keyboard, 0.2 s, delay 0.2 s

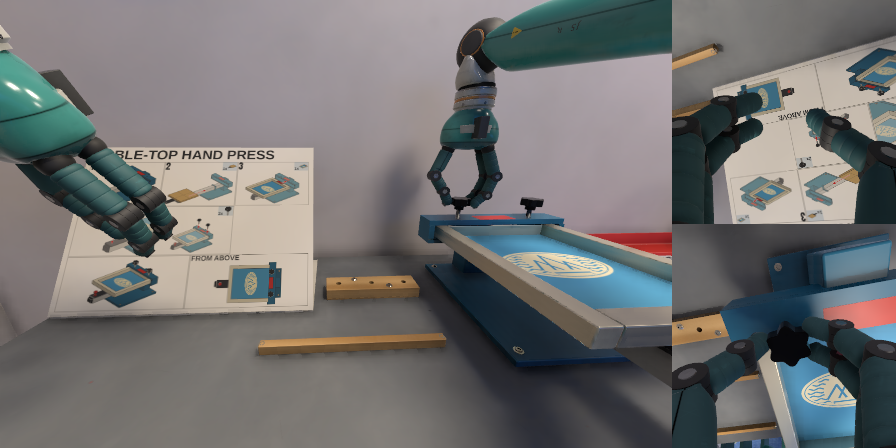R 227 75 413, 0 100 0, 100 0 -8, 26, tips 0 -19 145, 12 22 146, -12 25 146. L -210 74 219, 9 88 46, -95 -7 31, 34, tips 0 26 145, 12 -25 146, -12 -25 146. Base. Camera 1070, 0 29 96, 100 0 0

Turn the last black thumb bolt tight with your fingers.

R> d1 w1 e25 x15
